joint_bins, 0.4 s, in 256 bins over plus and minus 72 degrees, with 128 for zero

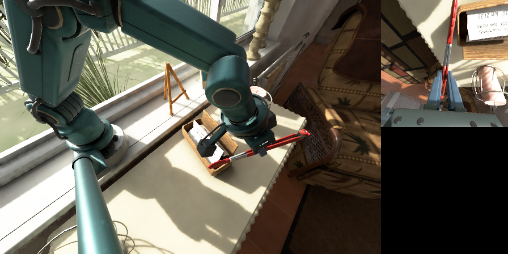R joints 52 37 77 13 35 -34, 274 -371 144, 43 -35 -84, 48 87 -11, 11. Camera 53 -349 426, 43 41 -80, 69 -72 0

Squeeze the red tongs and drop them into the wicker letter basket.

116 115 162 72 109 219 17
